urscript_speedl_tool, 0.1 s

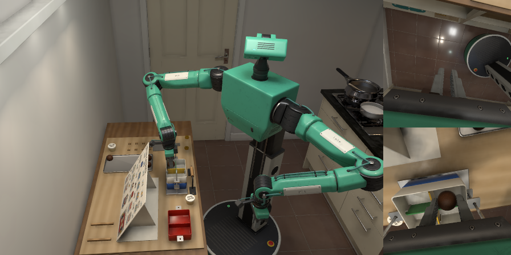R -91 1181 1337, 8 100 5, -9 -4 99, 38. L 288 1066 840, 0 100 0, -8 0 100, 14. Base. Camera 1308, 1 57 82, 100 -2 0

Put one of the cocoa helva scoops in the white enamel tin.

speedl(in_tool([0.009, 0.001, 0.083, 0.00, 0.00, 0.00]), a=5) # right
rq_move(170) # right
speedl(in_tool([0.000, 0.000, 0.000, 0.00, 0.00, 0.00]), a=5) # left
rq_move(222) # left
set_base([0.000, 0.000, 0.00])
